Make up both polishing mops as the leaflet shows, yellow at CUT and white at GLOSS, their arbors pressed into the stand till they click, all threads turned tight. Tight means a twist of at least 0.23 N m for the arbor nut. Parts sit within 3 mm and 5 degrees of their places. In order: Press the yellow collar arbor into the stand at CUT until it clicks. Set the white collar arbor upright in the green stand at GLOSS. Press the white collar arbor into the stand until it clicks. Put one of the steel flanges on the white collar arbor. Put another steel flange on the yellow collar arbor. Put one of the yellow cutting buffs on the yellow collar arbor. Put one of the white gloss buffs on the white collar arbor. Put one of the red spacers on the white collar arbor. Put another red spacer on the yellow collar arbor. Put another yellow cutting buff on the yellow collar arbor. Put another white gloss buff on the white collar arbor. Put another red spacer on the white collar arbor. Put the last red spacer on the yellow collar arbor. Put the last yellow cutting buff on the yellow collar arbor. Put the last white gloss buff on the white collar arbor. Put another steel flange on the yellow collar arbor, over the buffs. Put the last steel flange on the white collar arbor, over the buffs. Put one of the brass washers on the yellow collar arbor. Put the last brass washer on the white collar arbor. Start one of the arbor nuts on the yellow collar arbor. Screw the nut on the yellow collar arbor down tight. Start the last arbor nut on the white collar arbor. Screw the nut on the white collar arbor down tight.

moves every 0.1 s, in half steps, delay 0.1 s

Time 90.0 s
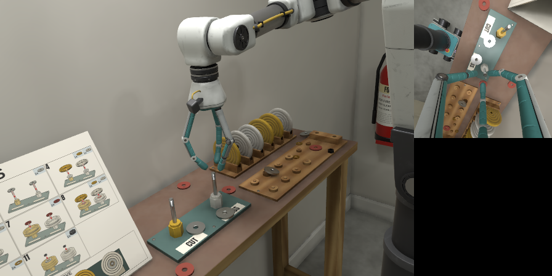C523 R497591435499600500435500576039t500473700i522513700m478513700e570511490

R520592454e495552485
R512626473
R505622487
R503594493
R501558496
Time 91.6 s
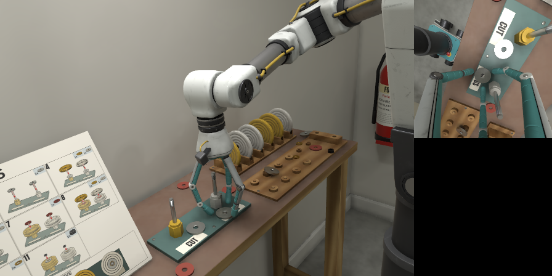C523 R499619430504600497435505576052t500468700i528516700m472516700e568526485

R501508496t500505500i495497500m504497500
Rt500505500
R502502498t500505500i495497500m504497500
Rt500505500i495497500m504498500
R502502498t500505500i495497500m505498500
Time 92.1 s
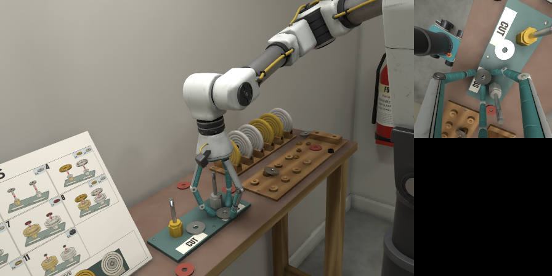C523 R499620430505600496435506576040t500474700i523513700m476513700e568527485

Rt500501500i498499500m502500500
Rt500504499i493496498m507497498
Rt500506498i490495497m509495497
Rm509495497
hold
Ri492495498
Rt500504499i493496498
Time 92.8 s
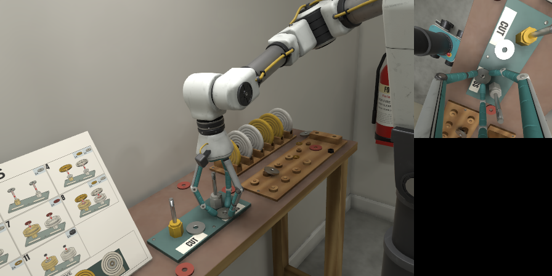C523 R499620430505600496435506576031t500479699i519511698m480511698e568527485

Rt500505498i492495498m508496498
Rt500507498i491494498m510495498
R502502498
R502500498
R502496498
R502492498i490495497
R501478496
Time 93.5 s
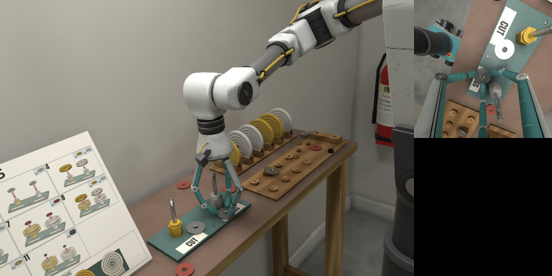C523 R499620430505600496435506576021t500483697i515508698m484508698e568527485

R499456496t500505500i493497499m506497499e500472510
R497430497500498502500t500494503i507504504m494503503e497456513
R498434498t500498503i503502504m498501503e499462513
Rt500500502i501500503m499501503e500476508
hold
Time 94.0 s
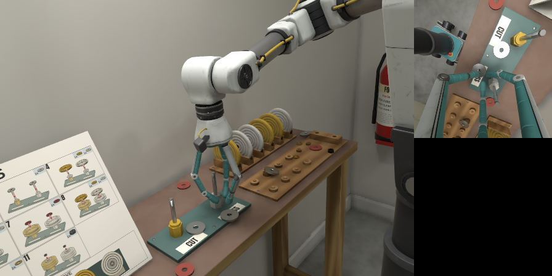C523 R499610430504600496434505575017t500484700i512507700m488507699e568521487

Rt500505500i496497500m504498500
Rt500505500i495497500m505497500
Rt500505500
Rt500505500i495498500m504497500
Rt500500499i502501500m499501500
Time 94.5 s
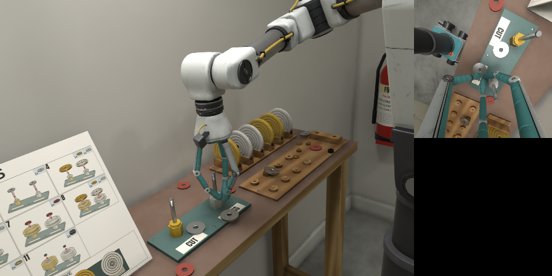C523 R499609430504600496434506575003t500491700i506503700m493504700e568520487

Rt500493500i507504500m493504500
Rt500487500i512507500m489507500
R500496498t500484501i515509500m486508500
Rt500483500i516509500m485509500
Rm489506500
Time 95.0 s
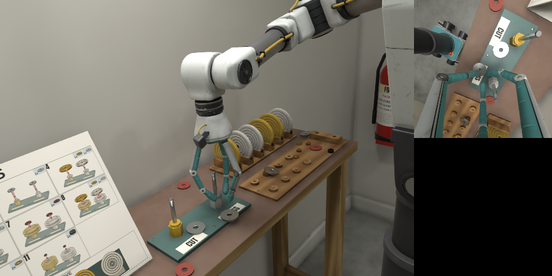C523 R499609430504600496434506575039t500474700i522513700m478513700e568520487

hold
hold
hold
R505492493502494502500
R509488488503488503500
R516508482506476507500
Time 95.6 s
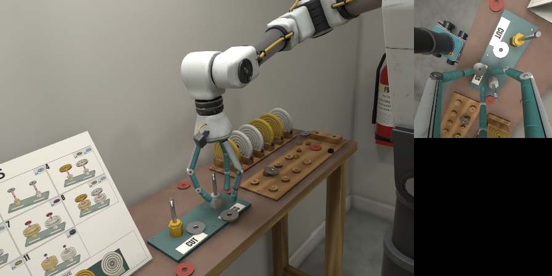C523 R499609430504600497433505574051t500468700i528516700m472516700e568520487

R521532477506470507500
R518544481506476507500
R509540488
R503524493502494502500
hold
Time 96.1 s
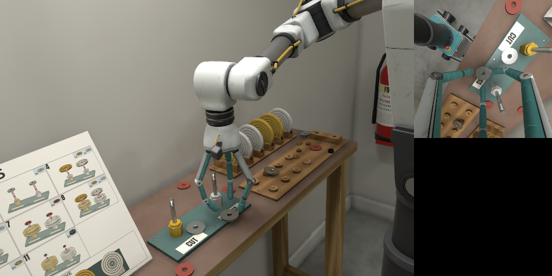C523 R502614427500600500423500564051t500468700i528516700m472516700e569523487

hold
hold
hold
R502508498
R502518498498500500500
R502524498
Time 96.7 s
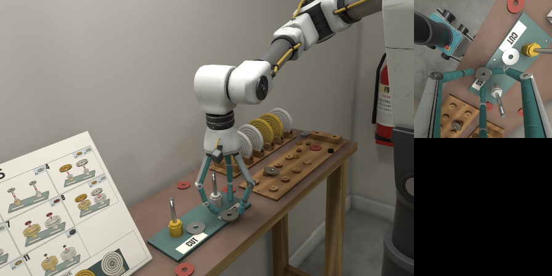C523 R502616427500600500423500563051t500468700i528516700m472516700e569524486

R502524498
R500518498
R500512498t500503500i497498500m503498500
R500508498t500505500i495497500m505497500
Rt500505500
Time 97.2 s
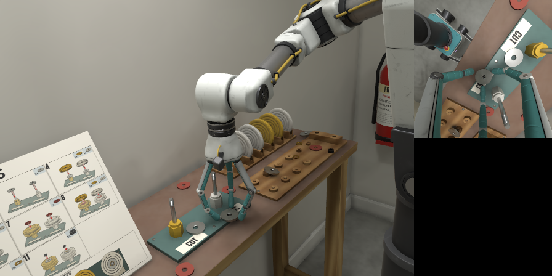C523 R502620427500600499423500563045t500471700i525514700m475514700e570526486

Rt500505500i495497500m505497500
Rt500505500i499500500m505498500
Rt500505500m501500500
Rt500503499i494497498m506497498
R499502496t500506498i488493497m510494497
hold
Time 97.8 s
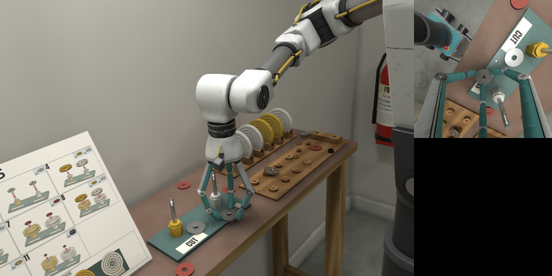C523 R502620427500600500423500563039t500476700i524514700m477513700e570527486

hold
Ri491495498m510496498
hold
Rt500506499i491495498m510496498
Rt500505499i491495498m510495498
Rt500506498i490495497m511494497
R502504498
R502502498
R502498498
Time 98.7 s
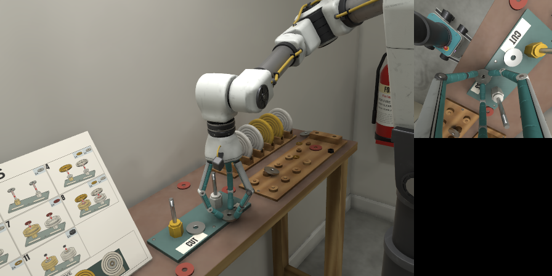C523 R502620427500600500423500564031t500479698i519510699m480511699e570526485

R502494498
R502478498
R502452498e498468511
R500432498
R498420500
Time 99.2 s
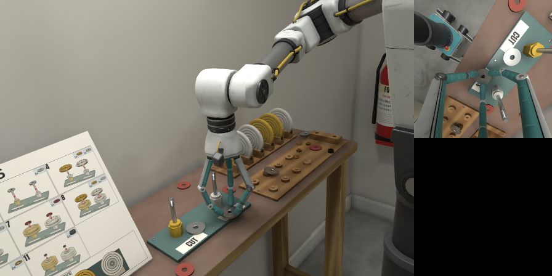C523 R502616427500600500423500563031t500479698i519510699m480511699e570525486

R498420500
R497418503
R491410512
R480394531
R468406550
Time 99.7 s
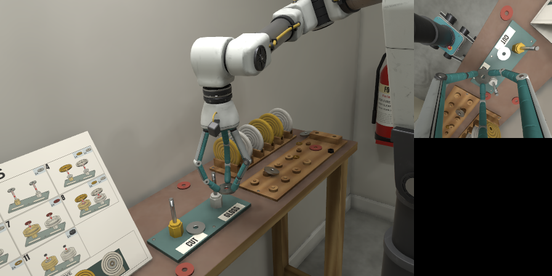C523 R501600429500600500423500563031t500479698i519510699m480511699e569516489

R462446566e507460511
R464490559e506480507
R476520540e502500502
R487524517e502510500
R497518503
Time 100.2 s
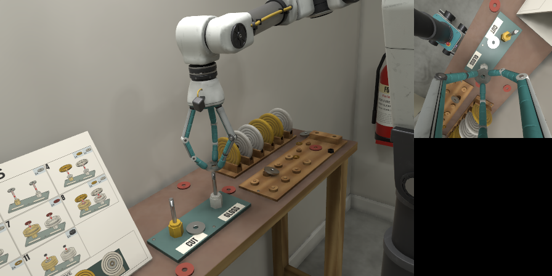C523 R495593439500600499423501563031t500479698i519510699m480511699e570509491

hold
hold
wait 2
R500504498
R498510498
R498514498
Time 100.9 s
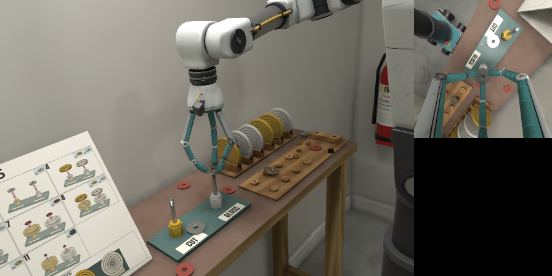C523 R495595440500600499423500563031t500479698i519510699m480511699e570511491

R498514498
R500512498
R500510498
hold
hold
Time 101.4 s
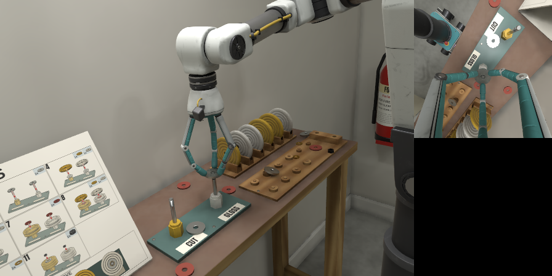C523 R495598440500600499423500563031t500479698i519510699m480511699e570512490

hold
hold
R501524496
R499550496
R501572496
R500574498i489495497m511494497
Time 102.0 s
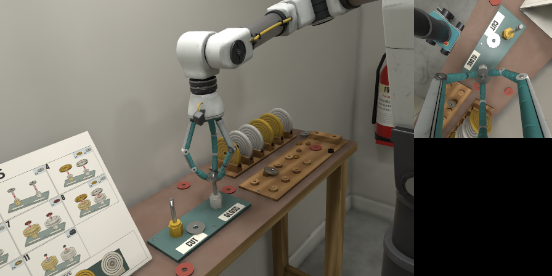C523 R495601440500600499423500563031t500479698i519510699m480511699e570514490

R500558498t500503499i493497498m507497498
R500536498t500496501i501502500m499501500
Rt500491502i506505501m494504501
Rt500490502i508505501m493505501
Rt500492501i507504501m492505501
